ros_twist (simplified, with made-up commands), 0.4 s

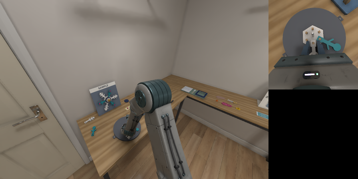R 491 195 828, 59 10 -80, 18 -98 1, 25. Base. Head -1 31. Camera 14 148 1502, 86 -2 -51, -2 -100 0

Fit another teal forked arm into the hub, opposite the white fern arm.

twist: {linear: {x: -0.006, y: 0.025, z: 0.086}, angular: {x: 0.00, y: 0.00, z: 0.00}}
gripper: {position: 0.036}
cmd_vel: {linear: {x: 0.000, y: 0.000}, angular: {z: 0.000}}
head: {pan: 0.00, tilt: 0.00}
